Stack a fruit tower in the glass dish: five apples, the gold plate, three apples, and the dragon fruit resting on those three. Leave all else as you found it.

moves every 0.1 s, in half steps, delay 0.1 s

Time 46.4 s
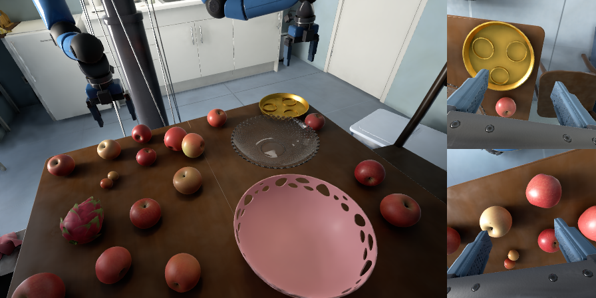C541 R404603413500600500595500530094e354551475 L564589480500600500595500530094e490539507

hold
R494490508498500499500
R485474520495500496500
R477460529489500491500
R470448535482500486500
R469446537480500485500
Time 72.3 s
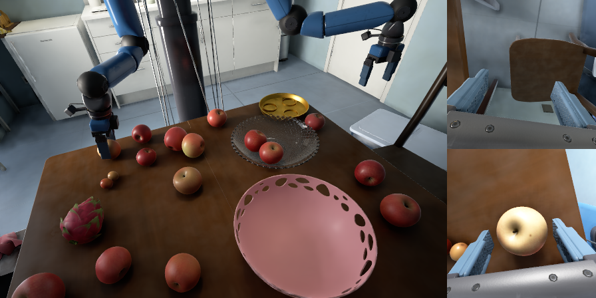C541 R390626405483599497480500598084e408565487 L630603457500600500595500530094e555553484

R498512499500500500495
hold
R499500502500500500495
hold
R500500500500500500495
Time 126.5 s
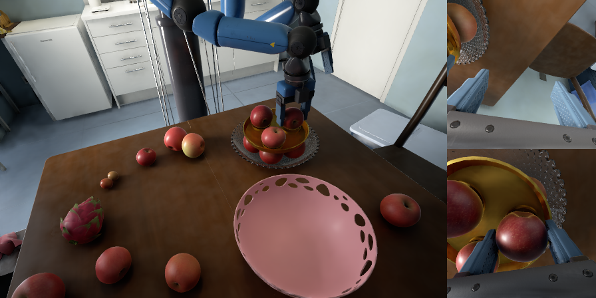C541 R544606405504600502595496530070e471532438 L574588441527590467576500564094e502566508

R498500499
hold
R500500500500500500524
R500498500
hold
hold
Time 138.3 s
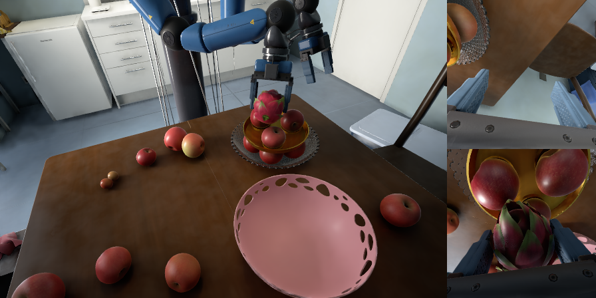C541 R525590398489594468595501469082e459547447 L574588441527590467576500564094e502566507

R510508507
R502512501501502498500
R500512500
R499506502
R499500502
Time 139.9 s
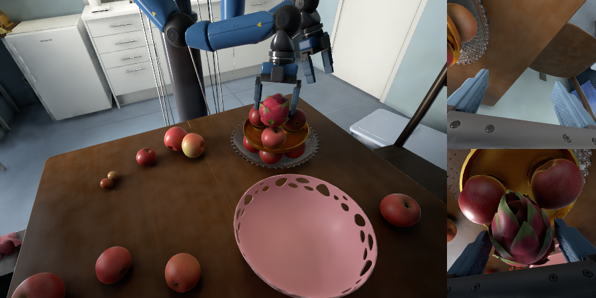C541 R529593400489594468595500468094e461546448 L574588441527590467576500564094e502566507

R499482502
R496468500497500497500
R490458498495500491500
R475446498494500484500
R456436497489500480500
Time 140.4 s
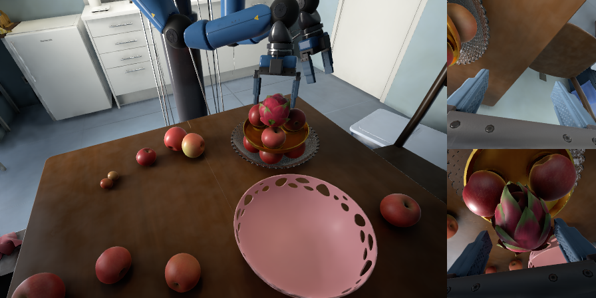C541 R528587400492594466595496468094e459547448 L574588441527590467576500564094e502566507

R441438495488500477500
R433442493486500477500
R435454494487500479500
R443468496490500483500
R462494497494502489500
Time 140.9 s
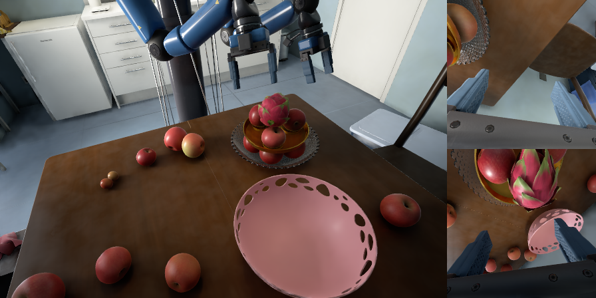C541 R512571399512589456591473470094e442558453 L574588441527590467577500564094e502566507

R481516499496502494500
R492518499
hold
hold
hold
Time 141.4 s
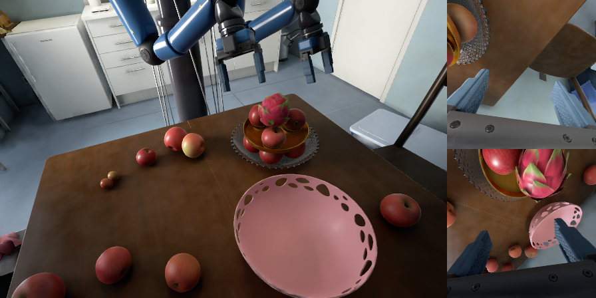C541 R507572399517586453589466470094e434562456 L574588441527590467576500564094e502566507

hold
hold
hold
hold
hold
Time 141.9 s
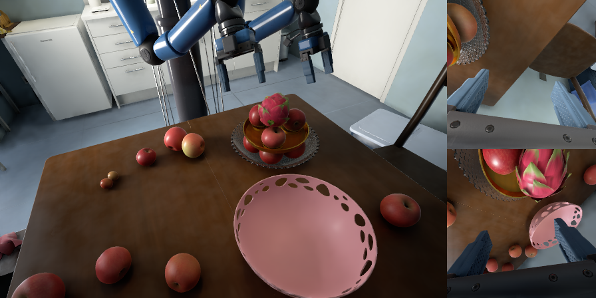C541 R507572399517586453589466470094e434561456 L574588441527590467576500564094e502566507

hold
hold
hold
hold
hold
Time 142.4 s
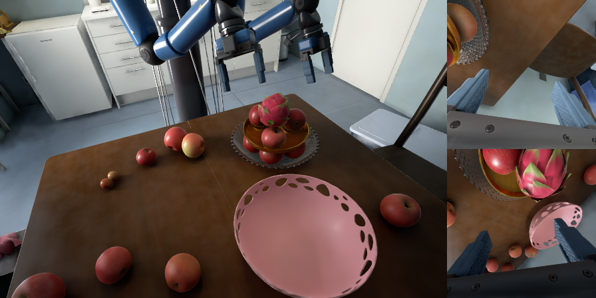C541 R507572399517587453589466470094e434561456 L574588441527590467576500564094e502566507

done
